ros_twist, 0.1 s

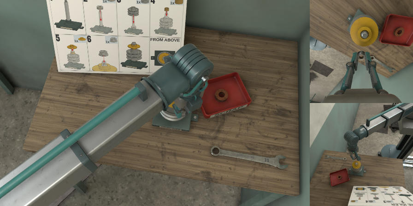R 564 584 166, 0 0 -100, 79 62 0, 18. Base. Camera 548 203 1008, -7 42 -91, 99 17 0

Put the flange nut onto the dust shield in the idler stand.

twist: {linear: {x: -0.044, y: 0.068, z: 0.064}, angular: {x: 0.00, y: 0.00, z: 0.64}}
gripper: {position: 0.014}
cmd_vel: {linear: {x: 0.000, y: 0.000}, angular: {z: 0.00}}
